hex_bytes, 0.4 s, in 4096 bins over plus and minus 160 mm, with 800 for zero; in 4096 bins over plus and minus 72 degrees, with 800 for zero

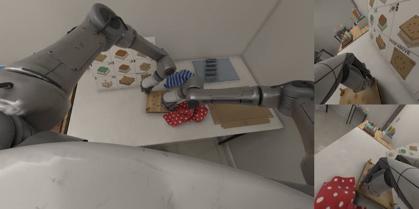R 65 682 342, 0 100 0, -100 0 6, 0, tips 18 45 133, 25 53 134, 10 58 136, -11 47 60. L -57 681 462, 1 100 0, 98 -1 21, 0, tips 18 -46 133, 26 -58 135, 8 -54 134, -11 -46 61. Base. Camera 735, 0 88 47, 100 0 0

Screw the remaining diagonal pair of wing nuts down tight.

800800800800800800FFF8008008008008008008008008008008008008008087498057FC6D0FFF7F886B82780F7B38168167B781780081280E800800800
